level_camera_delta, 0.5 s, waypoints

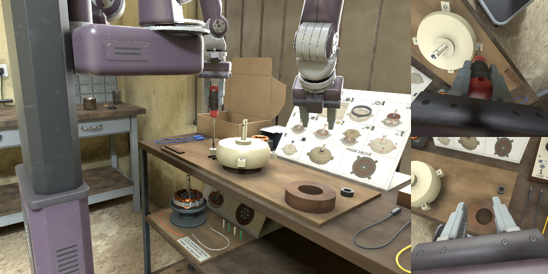R 268 132 703, 31 76 57, 89 -2 -46, 46. L 30 122 969, 0 100 0, -97 0 25, 32. Base. Camera 352, 0 24 97, 100 -1 0

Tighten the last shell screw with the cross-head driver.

R500500500 L498503503500636500491 B500500500
